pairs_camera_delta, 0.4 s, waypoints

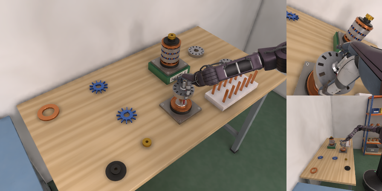R 174 -26 1074, -25 67 69, -29 -74 61, 81, tips 12 -9 103, 23 103 97, 3 96 103, -11 95 100, -26 104 71. Base. Camera 891, 0 -69 -72

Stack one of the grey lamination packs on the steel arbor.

position x=+1 y=+23 z=+22 rotation rx=+0.1 ry=+0.0 rz=+0.1 grip=-1 thumb thumb_x=+0 thumb_y=+32 thumb_z=+1 index index_x=+0 index_y=+1 index_z=-1 middle middle_x=+2 middle_y=-21 middle_z=+2 ring ring_x=+2 ring_y=-11 ring_z=+3 little little_x=+0 little_y=+0 little_z=+0 | base forward=+0 left=+0 turn_left=+0.0
